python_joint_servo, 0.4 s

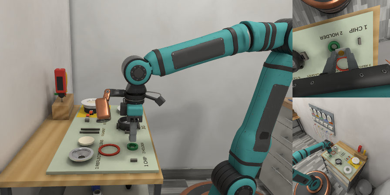R joints -23 -15 123 0 71 6, 456 165 73, 0 0 -100, -28 96 0, 25. Camera 309 818 418, 16 -94 -30, -98 -18 6
arm.servo_j([-0.395, -0.260, 2.150, 0.001, 1.248, 0.106])
arm.gripper.move(0.025)

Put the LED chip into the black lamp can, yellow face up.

arm.servo_j([-0.099, -0.245, 2.124, -0.006, 1.261, -0.196])
arm.gripper.move(0.023)
